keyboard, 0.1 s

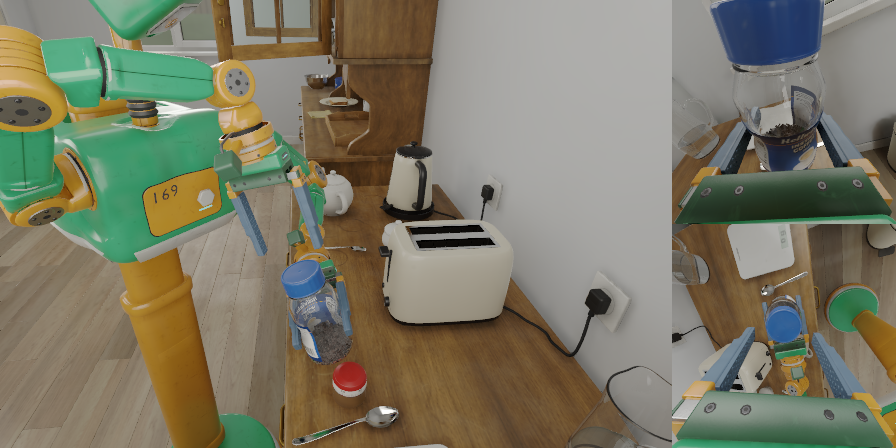R -69 306 480, 27 96 -6, -94 28 20, 80. L -20 463 455, 14 19 -97, -95 29 -8, 74. Camera 1419, 0 49 87, 100 -1 0

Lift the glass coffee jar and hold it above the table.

L> x10
